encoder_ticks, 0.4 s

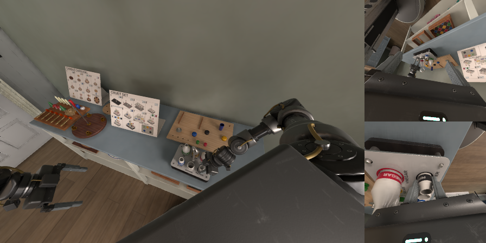R joints 51 59 -116 120 -10 -33 55, 300 -256 70, 21 37 -90, -87 49 0, 34. L joints 101 63 -119 126 -43 14 55, 389 249 319, -7 -57 -82, 99 -13 0, 110. Torso joints 894. Base. Camera 119 -34 816, 58 -29 -76, -45 -89 0
2623,2717,724,3408,1937,1676,2673,34,3203,2766,694,3482,1556,2210,2675,110,894,0,0,2048

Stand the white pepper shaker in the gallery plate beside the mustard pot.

2622,2716,724,3407,1938,1676,2673,49,3203,2766,694,3483,1556,2210,2675,110,894,0,0,2048
